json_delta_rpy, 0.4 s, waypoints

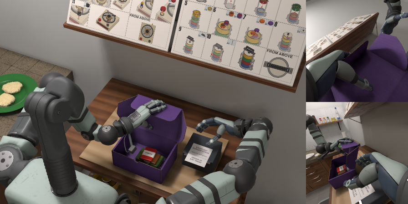R 549 -197 195, -65 58 -49, 67 75 -1, 64, tips 13 1 104, 18 78 105, 3 78 105, -10 78 102. L 566 -10 185, 73 -40 -56, -49 26 -83, 81, tips 12 10 103, 18 -91 103, 3 -92 105, -11 -90 102. Base. Camera -394 -485 1286, 64 33 -69, 45 -89 -1

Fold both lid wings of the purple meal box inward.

{"right": {"position": {"x": -0.2, "y": 1.0, "z": 0.1}, "rotation": {"roll": 0.0, "pitch": 0.1, "yaw": 0.1}, "thumb": {"thumb_x": -0.1, "thumb_y": 0.0, "thumb_z": 0.0}, "index": {"index_x": 0.0, "index_y": -0.4, "index_z": -0.2}, "middle": {"middle_x": -0.1, "middle_y": -0.3, "middle_z": 0.0}, "ring": {"ring_x": 0.0, "ring_y": -0.2, "ring_z": 0.0}}, "left": {"position": {"x": -31.4, "y": 8.0, "z": 50.3}, "rotation": {"roll": 5.4, "pitch": 9.5, "yaw": 0.1}, "thumb": {"thumb_x": 0.1, "thumb_y": -0.6, "thumb_z": 0.0}, "index": {"index_x": -0.1, "index_y": 1.4, "index_z": 0.8}, "middle": {"middle_x": 0.0, "middle_y": 2.0, "middle_z": 0.5}, "ring": {"ring_x": 0.1, "ring_y": 0.5, "ring_z": 0.2}}, "base": {"forward": -0.1, "left": 0.1, "turn_left": 0.0}}
